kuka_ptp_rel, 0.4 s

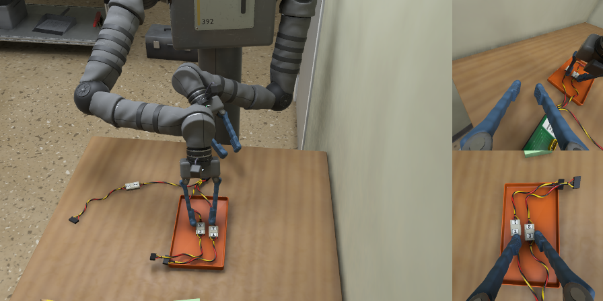R joints 50 28 -65 98 66 -102 -89, 602 -118 25, 42 -1 -91, 0 -100 1, 31. L joints 14 -5 -72 109 20 -163 -33, 394 -19 82, 74 42 -53, 49 -87 1, 33. Camera 1490 -184 971, -77 11 -63, 13 99 1

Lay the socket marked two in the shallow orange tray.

R: PTP_REL {A1 1.29, A2 6.66, A3 1.91, A4 10.04, A5 15.49, A6 -17.44, A7 30.31}
R: GRIP(33.0)
